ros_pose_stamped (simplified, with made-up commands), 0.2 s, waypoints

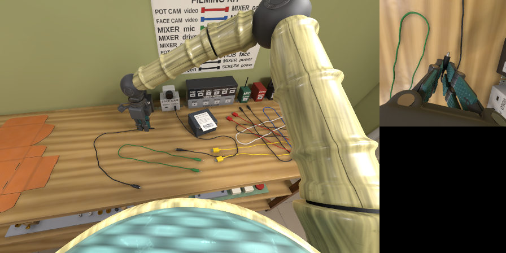R 615 252 80, 0 4 -100, 100 -9 0, 11. Base. Head 3 48. Camera 128 4 637, 67 3 -75, 5 -100 0
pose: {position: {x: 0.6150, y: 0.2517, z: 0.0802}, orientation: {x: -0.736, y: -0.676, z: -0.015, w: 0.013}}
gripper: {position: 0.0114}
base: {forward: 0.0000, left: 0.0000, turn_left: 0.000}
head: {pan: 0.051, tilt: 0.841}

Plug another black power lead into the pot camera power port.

pose: {position: {x: 0.6456, y: 0.2520, z: 0.0744}, orientation: {x: -0.868, y: -0.497, z: -0.023, w: 0.008}}
gripper: {position: 0.0000}
